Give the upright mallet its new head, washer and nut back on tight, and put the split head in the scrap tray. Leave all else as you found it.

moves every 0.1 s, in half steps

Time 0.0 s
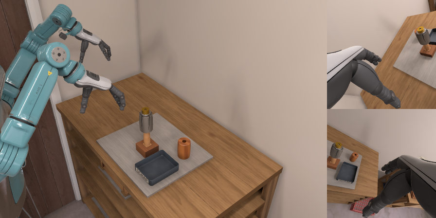C536 R451644449500600500597500523096t515488623i521606624m504606625e399640393 L425657558500600500403500477096t515512623i521394624m504394625e352651586

hold
R500496500 L500496500
R498488500e508500504 L498488500e508500500
R496478500e512494506 L496478498e512496500
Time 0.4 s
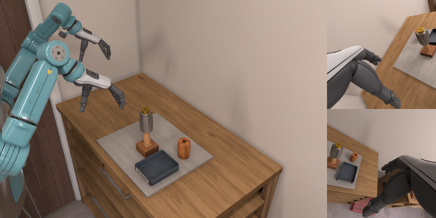C536 R451642449500600500597500523096t515488623i521606624m504606625e400640394 L425655558500600500403500477096t515512623i521394624m504394625e352651585

R496468500e510484506 L496468498e512486498
R496458500500500498500e504474510 L498460500e508474494
R498452500e502468514 L498452500500500498500e508468490
R500446500e499464520 L500444500e508464486
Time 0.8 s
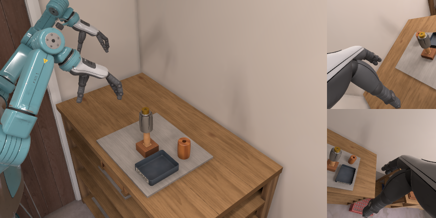C536 R450632448501600500597499523096t515488623i521606624m504606625e401635396 L424646558501600500403501477096t515512623i521394624m504394625e354646584

R500448500e495460518 L500446500e506462486
R500454500e496462514 L500454500e504462488
R500458498e496464510 L500460500e502464490
R500458500e496464510 L500458500e500464490
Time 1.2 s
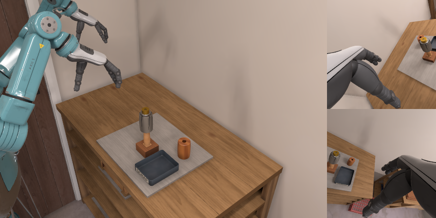C536 R450622448501600500597499523096t515488623i521606624m504606625e400627400 L424636558501600500403501477096t515512623i521394624m504394625e355638582

R500456500e494462512 L500458500e500462490
R500458500e494462510 L500458500e500462490
R500462500e496464508 L500462500e500464492
R502460500e496464510 L502460500e502464490
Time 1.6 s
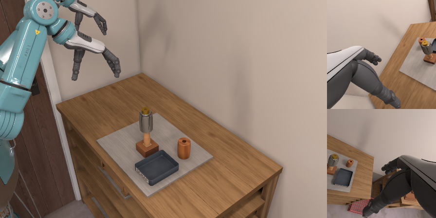C536 R450613448501600500597499523096t515488623i521606624m504606625e398619402 L424627558501600500403501477096t515512623i521394624m504394625e355630580

R502460500e494462510 L502460500e502464490
R500462502e494464508 L500462500e500464492
R500462502e496464510 L500462500e500464490
R502462500e496464510 L500462500e502464490
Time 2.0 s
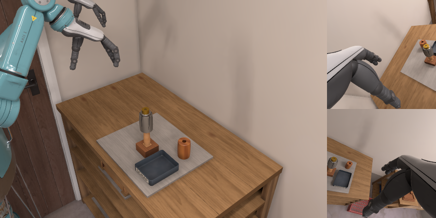C536 R450605449501600500597499523096t515488623i521606624m504606625e397611404 L424618558501600500403501477096t515512623i521394624m504394625e355622578

R502464498e496464508 L502464500e502466492
R500464500e496464508 L502464500e502466492
R500462502e496464510 L500462500e502466490
R500462500500500500500e496464510 L500462500e502466492
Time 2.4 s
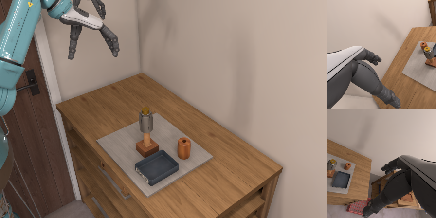C536 R450597449501600500597499523096t515488623i521606624m504606625e396603406 L424610558501600500403501477096t515512623i521394624m504394625e356615576

R502464500e498466510 L502462502e502466490
R502464500e498466510 L502464500500500502500e504466492
R502462500e498464512 L502462500e504466490
R502464500e498466510 L502464500e506470492
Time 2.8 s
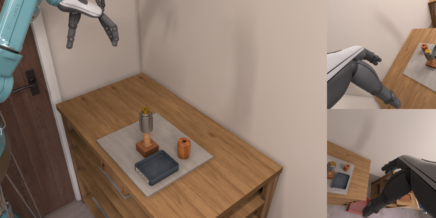C536 R451589448500600500597500523096t515488623i521606624m504606625e395596408 L425602558500600500403500477096t515512623i521394624m504394625e357608574

R502470502e502472506 L502470500e506476496
R502480502e506480502 L502480500e506484498
R502490500e506492504 L502490500e510496500
R502498498500500502500e504500506
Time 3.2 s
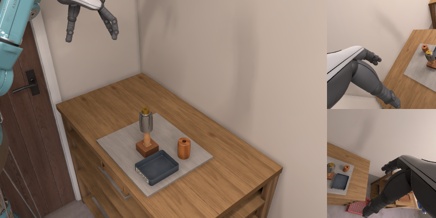C536 R451585449500600500597500523096t515488623i521606624m504606625e396592409 L425599558500600500403500477096t515512623i521394624m504394625e358605573

hold
hold
hold
B501500499
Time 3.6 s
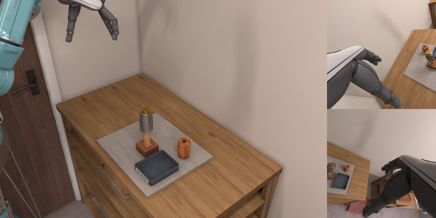C536 R451585449500600500597500523096t515488623i521606624m504606625e396592410 L425599558500600500403500477096t515512623i521394624m504394625e358605573

B507497493
B518491484
B529484473
B539479463
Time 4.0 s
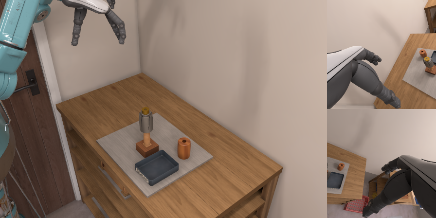C536 R459585438500600500599500517096t515488623i521606624m504606625e401592404 L440599549500600499401500483096t515512623i521394624m504394625e371605569

B547475455
B552472451
L500500500 B554471449
B553471449
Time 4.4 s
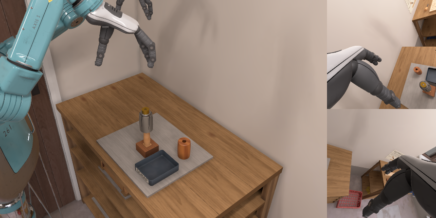C536 R479585408500600500600500502096t515488623i521606624m504606625e415592384 L476599520500600500400500498096t515512623i521394624m504394625e409605551

B550472451
B545476457
B537480465
B527486474
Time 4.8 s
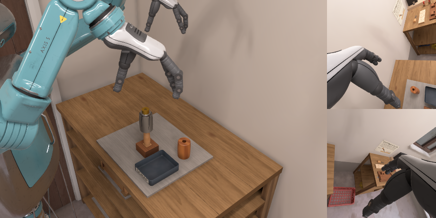C536 R491585380500600500599500489096t515488623i521606624m504606625e425592364 L503599492500600500401500511096t515512623i521394624m504394625e442605531

B516492484
hold
hold
hold
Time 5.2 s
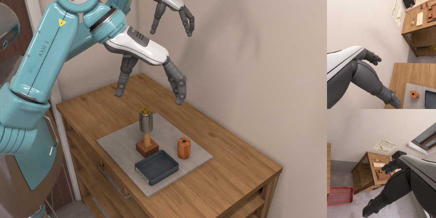C536 R491585378500600500599500487096t515488623i521606624m504606625e427592360 L505599489500600500401500513096t515512623i521394624m504394625e448605526

hold
hold
hold
hold
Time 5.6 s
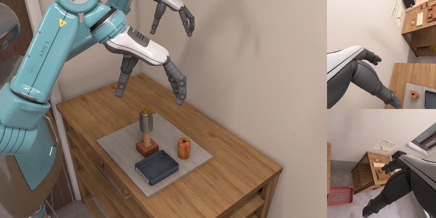C536 R492585377500600500599500487096t515488623i521606624m504606625e427592360 L505599489500600500401500513096t515512623i521394624m504394625e448605526

hold
hold
hold
hold
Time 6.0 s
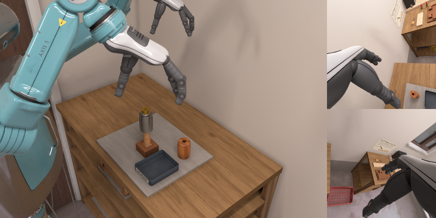C536 R492585377500600500599500487096t515488623i521606624m504606625e427592360 L505599489500600500401500513096t515512623i521394624m504394625e448605526

hold
Li501500500m501500500
Li502500500m502500500
hold
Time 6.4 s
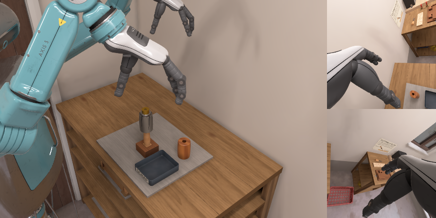C536 R492585377500600500599500487096t515488623i521606624m504606625e427592360 L505599489500600500401500513096t515512623i522395624m505394625e448605526

Li502500500
hold
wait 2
L494512506500510500500t500497501i500507501m500504500e495508520
L488528514500522500500t500491501i500512501m500509500e488520546
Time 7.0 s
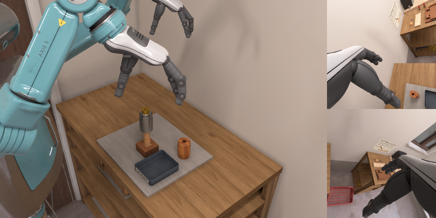C536 R492585377500600500599500487096t515488623i521606624m504606625e427592360 L504600490500600500402500517096t515511623i524399625m506396625e448605528

L477548523500538500500t500489501i500514501m500512500e480532569
L469564531500554500500t500488500i500512500m500512500e477548577
L465584537500568502500t500489500i500511500m500512500
L461592539500574502500t500488500i500511500m500512500
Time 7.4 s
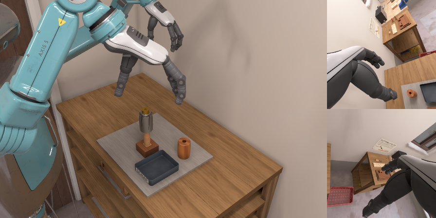C536 R492585377500600500599500487096t515488623i521606624m504606625e427592360 L498615496500600500417500556069t515496624i524414626m506411625e443616543

L459598541500578502500t500487500i500505500m500512500
L461598541498578500500t500495500i500504500m500505500
L463600539498578500500t500496500i500503500m500505500
L463602537500578502500t500501500i500500499m501500500
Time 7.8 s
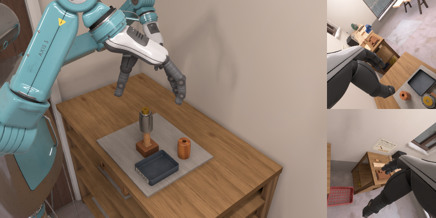C536 R492585377500600500599500487096t515488623i521606624m504606625e427592360 L489636505501600500460500592053t515488624i524420626m506419625e436631555

L465604533500578502500t500491499i500504499m500505499
L469604531500578502500t500499500i500501500m500502500e479540515
L471606529500572500500t500494499i500504500m500504499
L475604525500562500500t500501500i500500501m500500501
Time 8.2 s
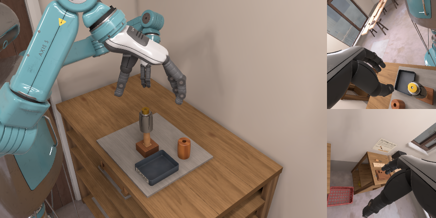C536 R492585377500600500599500487096t515488623i521606624m504606625e427592360 L483659511500600499512501599046t515483624i524423625m506423625e432641559

L481598519502546500500m500499500
L488584514502532500500i500499500
L492564508
L496544504500504500500
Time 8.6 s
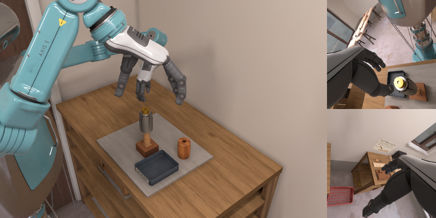C536 R492585377500600500599500487096t515488623i521606624m504606625e427592360 L480675514500600500531500595047t515484624i524422625m506421625e430647560

L498522500
hold
hold
hold
L500510502t500499500
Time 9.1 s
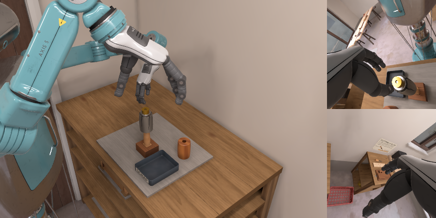C536 R492585377500600500599500487096t515488623i521606624m504606625e427592360 L480676513500600500531500595048t515484624i524422625m506421625e429648560

L500524502t500494500i500503500m500503500
L500540502t500498500i500502500m500502500
L502552502t500496500i500502500
L500552502t500489498i499506499m500505499
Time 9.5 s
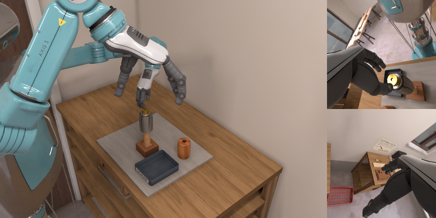C536 R492585377500600500599500487096t515488623i521606624m504606625e427592360 L480684514500600500531500595043t515481624i524424625m506423625e427650560

L500544500t500498500i500501500m500501500
L500530500t500503500
L500520500
L500510500
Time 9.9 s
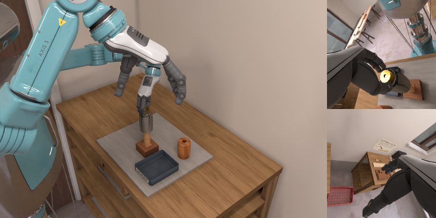C536 R492585377500600500599500487096t515488623i521606624m504606625e427592360 L480691514500600500531500595040t515480624i524425625m506425625e426653560

L500504500
hold
Lt500496500i500505500m500504500
hold
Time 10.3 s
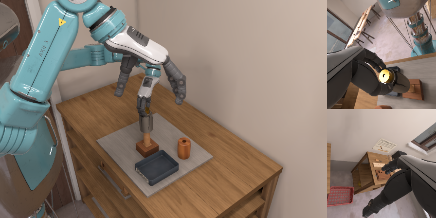C536 R492585377500600500599500487096t515488623i521606624m504606625e427592360 L480692514500600500531500595038t515480624i524427625m506426625e426653560

Lm500504500
Lt500497500i500505500m500504500
Li500504500m500504500
Lt500497500i500504500m500504500
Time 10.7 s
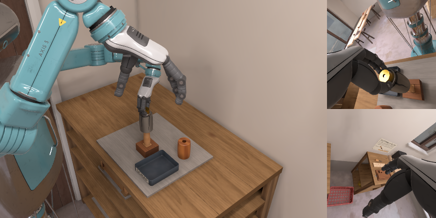C536 R492585377500600500599500487096t515488623i521606624m504606625e427592360 L480692514500600500531500595030t516477624i524433625m506431625e426653560

Lt500497500i500505500m500504500
Li501500500m500504500
Lt500502500i500499500m500504500
Lt500496499i499503499m500501499
Lt500488497i499507498m500504498
hold
Lt501487497i499506498m500505498
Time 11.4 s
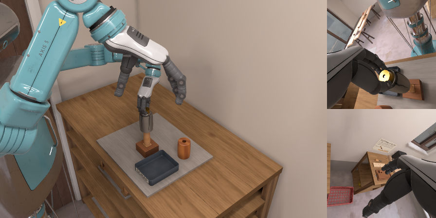C536 R492585377500600500599500487096t515488623i521606624m504606625e427592360 L480692514500600500531500595025t515475624i524435625m506434625e426653560

Lt501487497i499507498
Lt501486497m500506498
hold
Li499508498
L500500500502476500500t501485497m500507498
L500500500502434500500t501485496e451478538
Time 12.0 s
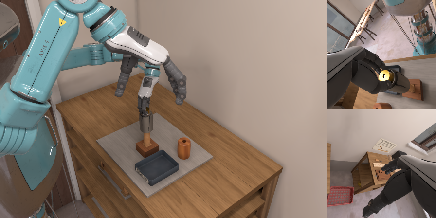C536 R492585377500600500599500487096t515488623i521606624m504606625e427592360 L480692514500600501519499598024t515474624i524435625m507434625e425653561

L500500500500402500500
L498500502498390500500t503483495i498509498m499508497
L500500500498394500500t504481495m499509497
L500500498500402498500
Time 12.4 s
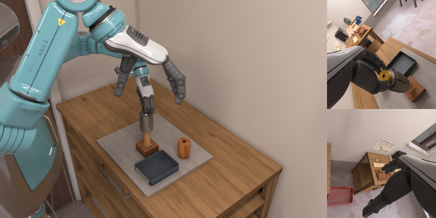C536 R492585377500600500599500487096t515488623i521606624m504606625e427592360 L480692514499600501453499588024t514474624i524435625m506434625e410645571

L500500498500408498500i498510497
L498500500498412500500
L498500500498412500500
L500500500500406500500
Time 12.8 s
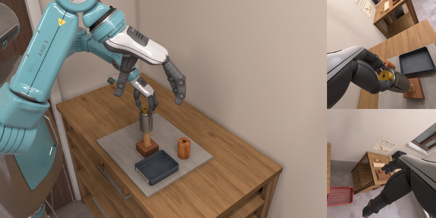C536 R492585377500600500599500487096t515488623i521606624m504606625e427592360 L480692514499600501406499534024t515473624i524435625m506434625e405641573

L502500500500396500500
L504500500500390498500e563552468
L504500500500388498500
L502500500500400498500
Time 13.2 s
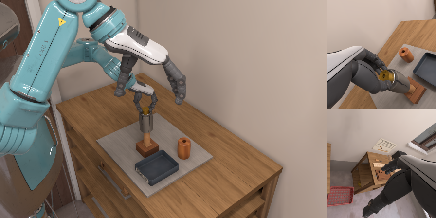C536 R492585377500600500599500487096t515488623i521606624m504606625e427592360 L480692514500600500406500467024t515474624i524435625m506434625e416650567

L500500500502424500500
L500500500502442502500
L500500498500450502500e547490470
L500500498500452502500t504485496i498509497m500507497e549440482
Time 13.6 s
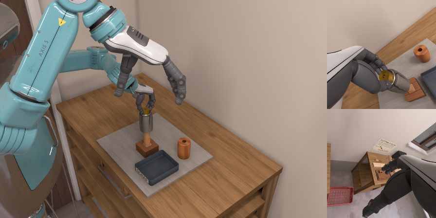C536 R492585377500600500599500487096t515488623i521606624m504606625e427592360 L480692514500600500435500424024t515474624i524435625m506434625e428656558

L500500500500446500500t504488497i499507498m500506498e549416482
L500500500500440500500e549416472
L500500500500438500500e545426466
L500500502500430500500t503485496i498508497e543436457
